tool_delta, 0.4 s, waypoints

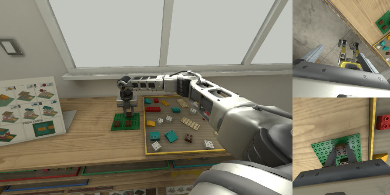R -106 428 436, 0 100 -1, 100 0 6, 31. L -347 60 41, 0 100 0, 84 0 54, 110. Base. Head -33 35. Camera 457, 0 57 82, 100 0 0

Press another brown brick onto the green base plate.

R500502501500500500470 L500500500 B500500500
